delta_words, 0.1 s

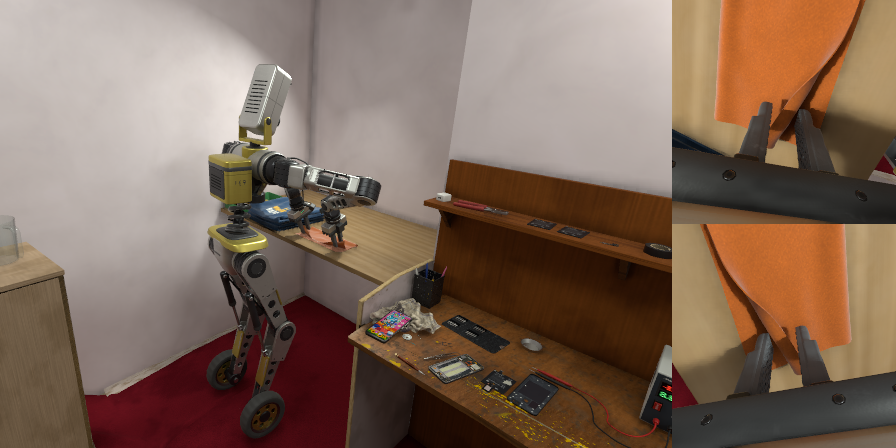R 48 637 1635, 22 93 29, 65 -36 67, 24. L -107 637 1784, 29 93 22, -65 36 -67, 24. Base. Camera 1492, 2 32 95, 100 -6 0

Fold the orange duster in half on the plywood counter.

R left 5 near 5 tipnear 1 open 12 L left 5 near 5 tipnear 1 tipleft 1 open 12 B500500500
